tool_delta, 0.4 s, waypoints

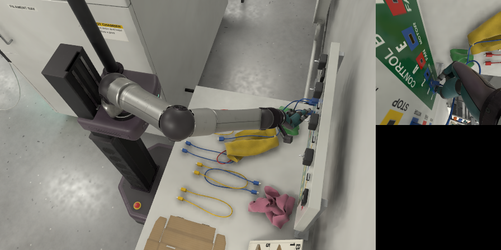R 309 1070 653, 89 2 46, -2 100 1, 0, tips 12 39 124, 15 60 126, 6 46 63, -10 43 56, -22 41 51. Base. Camera 1276, -12 85 51, 99 14 0

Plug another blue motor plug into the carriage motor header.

R507497505499500501500t505521492i504475490m500499501r500500500l500500500 B500500500
